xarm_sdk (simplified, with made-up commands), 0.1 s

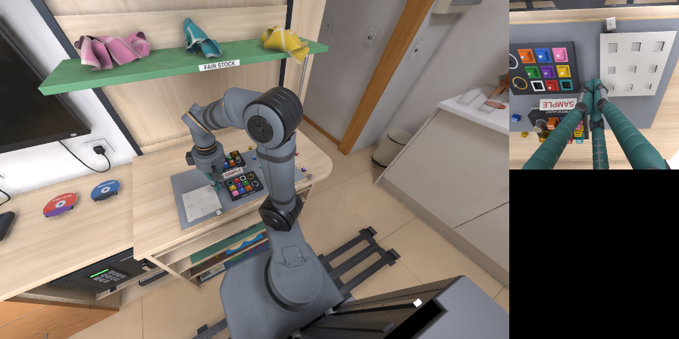R 446 106 32, 0 0 -100, -68 73 0, 3. Base. Head -24 48. Camera 12 136 582, 61 -28 -74, -41 -91 0
arm.set_servo_cartesian([445.8, 105.8, 32.4, 180.0, 0.2, -137.3])
arm.set_gripper_position(20)
base.move(0.0, 0.0, 0.0)
head.move(-24.2, 47.7)

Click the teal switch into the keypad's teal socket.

arm.set_servo_cartesian([447.9, 110.1, 43.5, 180.0, 0.2, -137.2])
arm.set_gripper_position(0)
base.move(0.0, 0.1, 0.0)
